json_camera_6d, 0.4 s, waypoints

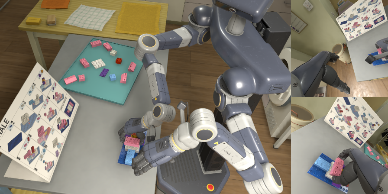R -56 189 1118, -5 67 74, -98 -17 9, 58, tips 15 11 124, 24 83 125, 6 84 125, -10 43 56, -22 42 51. L 27 208 830, -5 67 74, 99 -7 12, 96, tips 15 12 123, 21 -106 124, 4 -106 125, -13 -107 122, -28 -104 102. Base. Camera 1034, 5 -67 -74
{"right": {"position": [-0.056, 0.189, 1.118], "rotation": [-0.186, 0.722, -0.666, -0.981, -0.170, 0.090], "gripper": 0.058, "thumb": [0.015, 0.011, 0.124], "index": [0.024, 0.083, 0.125], "middle": [0.006, 0.084, 0.125], "ring": [-0.010, 0.043, 0.056], "little": [-0.022, 0.042, 0.051]}, "left": {"position": [0.027, 0.208, 0.830], "rotation": [-0.134, -0.742, 0.657, 0.990, -0.069, 0.124], "gripper": 0.096, "thumb": [0.015, 0.012, 0.123], "index": [0.021, -0.106, 0.124], "middle": [0.004, -0.106, 0.125], "ring": [-0.013, -0.107, 0.122], "little": [-0.028, -0.104, 0.102]}, "base": [0.000, 0.000, 0.000]}

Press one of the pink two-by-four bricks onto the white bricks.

{"right": {"position": [-0.056, 0.190, 1.119], "rotation": [-0.186, 0.722, -0.666, -0.981, -0.171, 0.089], "gripper": 0.043, "thumb": [0.017, 0.039, 0.119], "index": [0.023, 0.069, 0.123], "middle": [0.006, 0.070, 0.122], "ring": [-0.011, 0.042, 0.056], "little": [-0.021, 0.041, 0.052]}, "left": {"position": [0.027, 0.208, 0.829], "rotation": [-0.135, -0.741, 0.657, 0.990, -0.069, 0.125], "gripper": 0.096, "thumb": [0.015, 0.012, 0.123], "index": [0.021, -0.106, 0.124], "middle": [0.004, -0.106, 0.125], "ring": [-0.013, -0.107, 0.122], "little": [-0.028, -0.104, 0.102]}, "base": [0.000, 0.000, 0.000]}
